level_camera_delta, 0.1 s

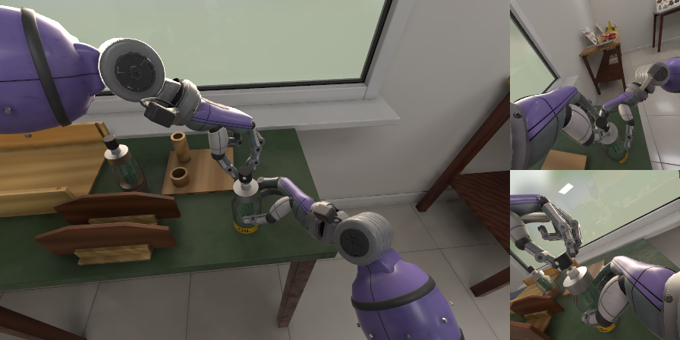R -12 411 293, -89 45 4, 4 -1 100, 53, tips 15 12 124, 21 79 125, 4 80 125, -12 77 122. L -25 313 303, 15 97 -17, -83 4 -55, 18, tips 19 -34 124, 23 -64 126, 8 -69 124, -10 -43 56. Base. Camera 484, 0 73 69, 100 0 0

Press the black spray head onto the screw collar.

R499502500499500500485t501542487i499478496m500488498r501495500 L500501500500500500498t501501500m500499500r500501500 B500500500
